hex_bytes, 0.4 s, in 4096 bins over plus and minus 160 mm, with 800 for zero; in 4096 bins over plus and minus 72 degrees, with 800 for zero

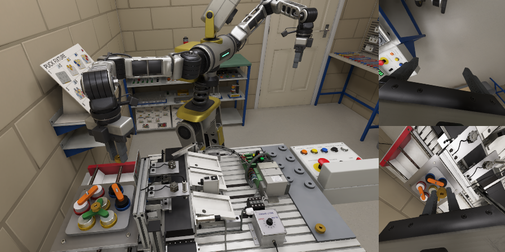R -210 379 462, 0 100 0, 93 0 -36, 23. L 527 323 1087, 0 100 0, 52 0 85, 110. Base. Camera 1485, -2 53 85, 100 4 0

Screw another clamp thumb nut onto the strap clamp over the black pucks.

7636C4B968037FE77CDC9800800800800800800000800800800
